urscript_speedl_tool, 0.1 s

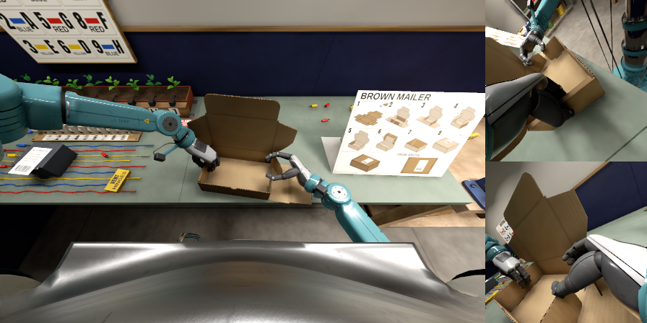R 93 489 294, -97 24 8, 6 -12 99, 50, tips 15 15 123, 21 79 125, 3 79 125. L -137 524 311, -13 99 1, -99 -13 10, 3, tips 15 -39 122, 22 -57 123, 5 -58 123. Base. Head 0 57. Camera 566, 0 84 54, 100 0 0

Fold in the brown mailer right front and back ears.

speedl(in_tool([0.000, 0.000, 0.000, 0.00, 0.00, 0.00]), a=5) # right
rq_move(79) # right
set_thumb([0.001, -0.042, -0.005]) # right
set_index([0.003, 0.046, -0.001]) # right
set_middle([0.004, 0.042, 0.000]) # right
speedl(in_tool([0.000, 0.000, 0.000, 0.00, 0.00, 0.00]), a=5) # left
rq_move(255) # left
set_thumb([0.000, 0.000, 0.000]) # left
set_index([0.000, 0.000, 0.000]) # left
set_middle([0.000, 0.000, 0.000]) # left
set_base([0.000, 0.000, 0.00])
set_head([0.00, 0.00])
